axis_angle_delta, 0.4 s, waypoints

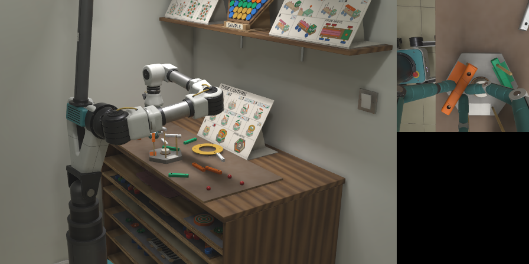R 405 59 114, 0 0 -100, 83 -55 0, 12, tips 0 -19 199, 6 6 198, -8 6 198. Base. Camera -832 -1754 863, 60 73 -32, 77 -64 0

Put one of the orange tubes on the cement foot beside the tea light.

position: 0.0 0.0 -5.6; gripper: 0.0; thumb: 0.0 0.5 -0.2; index: -0.2 -0.4 -0.1; middle: 0.1 -0.3 -0.1
base: 0.0 0.0 0.0
